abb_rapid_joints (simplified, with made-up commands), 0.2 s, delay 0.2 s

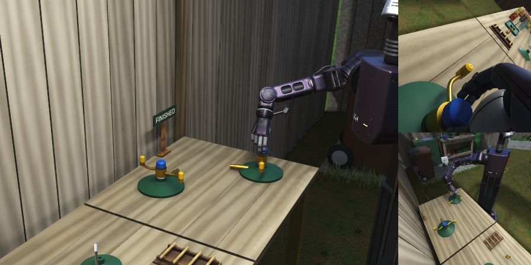R joints -40 66 24 100 106 -64 -79, 294 -385 102, 0 0 -100, 41 91 0, 36, tips 12 15 105, 20 64 105, 5 64 105, -8 33 55, -18 33 50. Torso joints 788. Base. Camera 780 1234 849, -14 -91 -38, -99 14 3
MoveAbsJ [-40.3,66.3,24.1,100.1,106.0,-64.3,-79.2], v10, fine, tool0;
g_MoveTo 36.1;
Set_thumb [12.2,15.0,104.8];
Set_index [19.8,63.7,105.2];
Set_middle [5.5,63.7,105.2];
Set_ring [-7.9,33.5,54.9];
Set_little [-17.7,32.6,49.7];
Set_torso [788.3];
Set_base [0.0,0.0,0.0];

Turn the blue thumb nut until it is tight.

MoveAbsJ [-49.6,59.5,32.7,109.2,93.8,-51.7,-52.8], v200, fine, tool0;
g_MoveTo 13.4;
Set_thumb [13.9,32.0,100.9];
Set_index [19.0,56.2,103.8];
Set_middle [5.5,55.8,102.8];
Set_ring [-7.9,33.5,52.7];
Set_little [-17.8,32.5,47.4];
Set_base [0.1,0.1,0.0];
